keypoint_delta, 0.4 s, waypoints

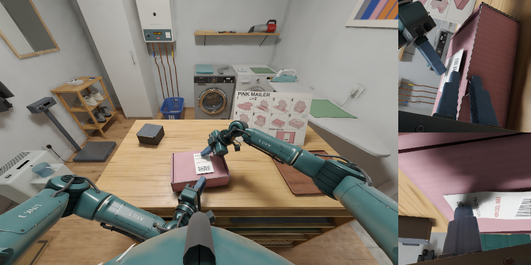R 22 480 417, -63 77 6, 13 18 -97, 0. L 14 491 279, 41 21 89, 6 96 -26, 14. Base. Head 0 40. Camera 571, 0 64 77, 100 0 0

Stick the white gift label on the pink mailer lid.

R506507456503502497503501497 L494504507502511494501512498 B500500500
